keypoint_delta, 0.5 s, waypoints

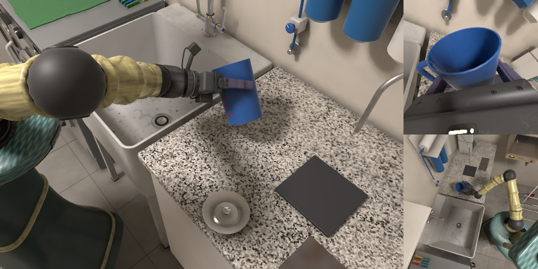R 86 559 613, 91 33 25, 42 -68 -60, 99. Camera 1005, -1 78 63, 100 1 0

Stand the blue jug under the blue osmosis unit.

R598505398536446494480546433
